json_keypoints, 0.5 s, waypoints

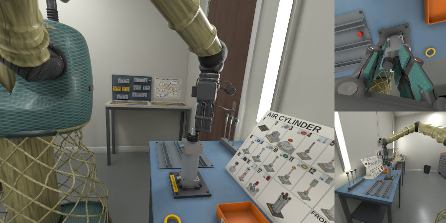R 677 -390 220, -1 0 -100, -50 -86 0, 26. Base. Camera 471 -862 376, 16 96 -22, 99 -15 6
{"arm": {"points": [677.4, -389.9, 340.5, 688.2, -369.9, 220.4, 665.2, -409.5, 220.5]}, "base": [0.0, 0.0, 0.000]}

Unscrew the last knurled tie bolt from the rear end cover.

{"arm": {"points": [671.7, -394.3, 340.6, 684.6, -385.5, 220.6, 658.4, -403.6, 220.7]}, "base": [0.1, 0.0, 0.000]}
